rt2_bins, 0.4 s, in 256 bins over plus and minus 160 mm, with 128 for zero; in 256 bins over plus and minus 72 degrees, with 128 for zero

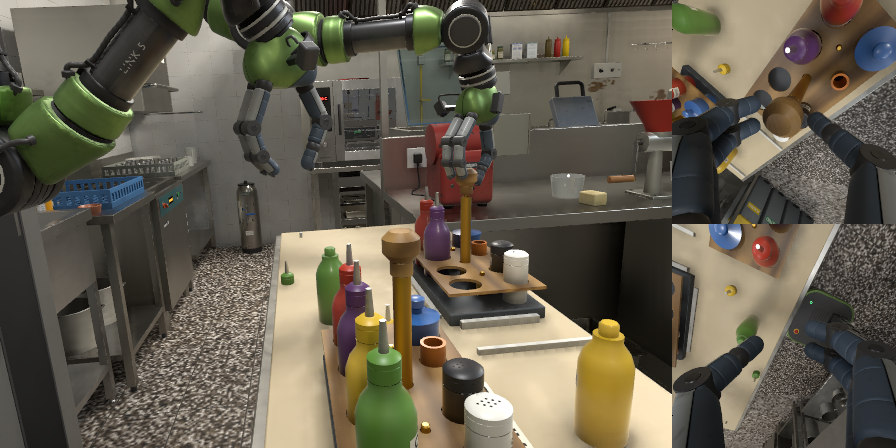R 417 -222 1183, 0 0 -100, -88 -47 0, 38, tips 0 -28 145, 12 27 147, -12 26 146. L 719 -36 1125, -22 -18 -96, 80 53 -29, 43, tips 0 31 145, 12 -30 146, -12 -30 146. Base. Camera 415 -814 1238, 9 97 -23, 99 -11 -5

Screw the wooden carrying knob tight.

0 128 128 128 128 128 128 179 128 128 128 128 128 128 128 128 128 125 129 128 126 129 215 168 128 128 128 128 128 128 128 128 128 128 128 128
